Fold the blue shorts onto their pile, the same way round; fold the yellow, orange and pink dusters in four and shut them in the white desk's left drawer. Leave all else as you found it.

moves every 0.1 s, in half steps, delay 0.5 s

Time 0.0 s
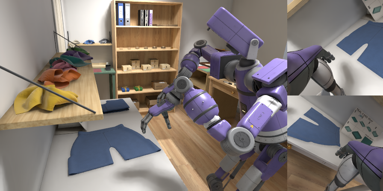C520 R540627559500600500401500483096t515488623i521606624m504606625r487607622e601543620 L515612451500600500599500517096t515512623i521394624m504394625r487393622e585604412

hold
R491488508500506500500 L502480497499498502500
R479470520501514503500 L504448493499498506500
R469454530501520505500 L505422491498496508500
R468452532501522505500 L506416490498496508500e479446484
R467452534501522505500 L504414489498496508500e482430471
R467452534502522504500 L505414487498496508500e486420464
R465452533502522504500 L506418490498496508500e489420468
R465450533501522505500 L504414489497494510500e494416471
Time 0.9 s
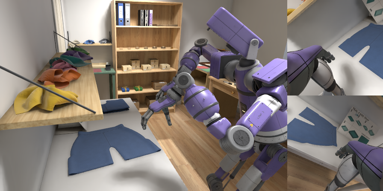C520 R537623562499600500401499489096t515488623i521606624m504606625r487607622e602541619 L515605450497600500598503518096t515512623i521394624m504394625r487393622e584603411

R468452532500522504500 L504416489498496508500e499416474
R467452534500522504500 L504416489498496508500e502416476
R466454531502522504500 L506420490498496508500e505418480
R466450531501522505500 L506416490499496509500e510418483
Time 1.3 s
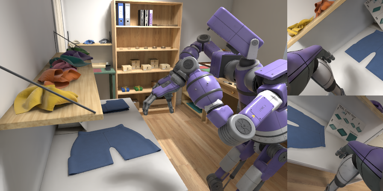C520 R531613569496600502400496505096t515488623i521606624m504606625r487607622e604534617 L516588447492600498597509521096t515512623i521394624m504394625r487393622e580590407

R468452532501522505500 L505416487499496509500e515416486
R467452534501522505500 L504416489498496508500e518416489
R467454534502522504500e490472478 L504418489498496508500e517422494
R465452533502522504500 L506416490497496510500e520424498
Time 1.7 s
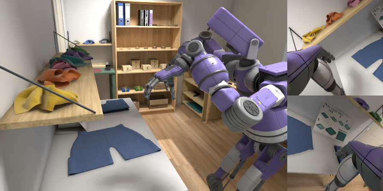C520 R522602576493600503403492523096t515488623i521606624m504606625r487607622e604528614 L517569445485599495596516524096t515512623i521394624m504394625r487393622e580568401

R466452531501522505500e492482486 L506418490497496510500e523426500
R466452531501522505500e488478481 L504416489498494511500e523430504
R467454534501522505500 L504416489499494509500e515444511
R465450533502522504500 L506414490498496508500e510452515
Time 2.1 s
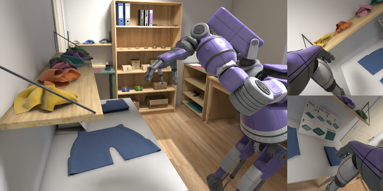C520 R516593582491599505407489536096t515488623i521606624m504606625r487607622e604524612 L517553443480598493594521527096t515512623i521394624m504394625r487393622e582555398

R466452531501522505500 L504418489498496508500
R466452531501522505500 L504418489497496510500
R474462524502516504500 L505436491
R489482512502508501500 L502470497498498503500
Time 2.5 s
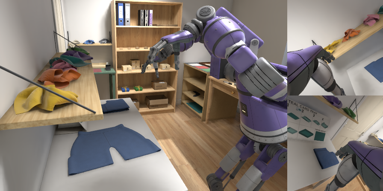C520 R510583589489599508414486550096t515488623i521606624m504606625r487607622e601519608 L518536440474596491591528530096t515512623i521394624m504394625r487393622e587540398

R496496502 L500494500
hold
hold
R500510500e497510505 L498510499e490516501
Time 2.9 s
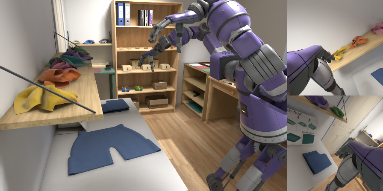C520 R503573596487599510424483562096t515488623i521606624m504606625r487607622e598515603 L519519438469594489589533532096t515512623i521394624m504394625r487393622e588531402

R498526499e494538515 L494526499e471544506
R497544501499500497500e490566522 L491544499501500498500e456572512
R497556501e490582525 L493556500e452586516
R499556502e493582524 L500558500e464580509
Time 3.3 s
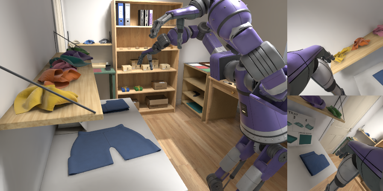C520 R502572597487598511425483564096t515488623i521606624m504606625r487607622e597514602 L519517438468594488588534532096t515512623i521394624m504394625r487393622e588529403

R502550501e495574520 L504552500e481560501
R503540499e498564515 L504540500e495540497
R503538499e499564513 L504536500e500534496
R502534501501500503500e499564513 L504532500e499532497
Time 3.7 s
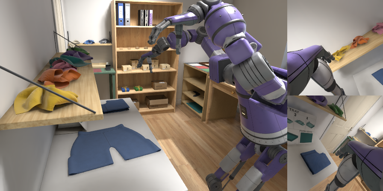C520 R501579597488599511425484564096t515488623i521606624m504606625r487607622e595521605 L518524437469594489589533532096t515512623i521394624m504394625r487393622e583537404

R500520500e500554512 L504520500499500502500e500524500
Re500532507 L503504502
hold
hold
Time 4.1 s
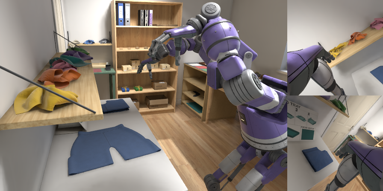C520 R502590597488599511425484564096t515488623i521606624m504606625r487607622e594540609 L518535438469594488589533532096t515512623i521394624m504394625r487393622e578552405

hold
hold
R502502501
R503504506
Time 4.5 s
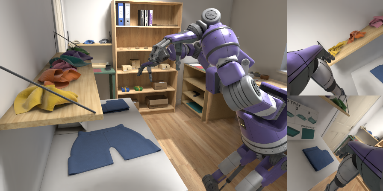C520 R502592597486598511425482563096t515488623i521606624m504606625r487607622e594547611 L519537438468594488588534532096t515512623i521394624m504394625r487393622e578555405

R507510516498502499500
R510520527498502496500
R516532537496500495500
R519548543492500493500e518566536
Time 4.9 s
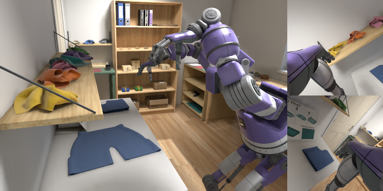C520 R502592597487598511425482563096t515488623i521606624m504606625r487607622e594547611 L519537438468594488588534532096t515512623i521394624m504394625r487393622e578555405

R520562542491498492500e516580537
R517574531490496490500e511588532
R514588512488490489500e506600526
R506598490488484489500e494610518
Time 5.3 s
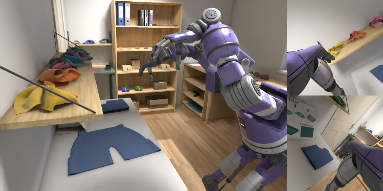C520 R503595600488599510425484564096t515488623i521606624m504606625r487607622e596549613 L519537438468594488588534532096t515512623i521394624m504394625r487393622e578555405

R498602464488478489500e483618506 Le499500502
R489602436488472489500e467624493
R480596407490464490500e455622478
R470576383492460493500e440606463
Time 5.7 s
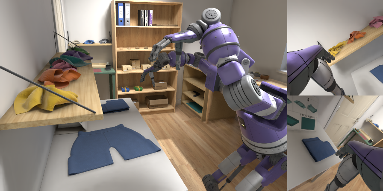C520 R507608607494600503423493563096t515488623i521606624m504606625r487607622e599564620 L519537438468594488588534532096t515512623i521394624m504394625r487393622e578555405

R467564361494454494500e431596451
R466542347496452500500
R469524341498450503500
R475508344501452505500
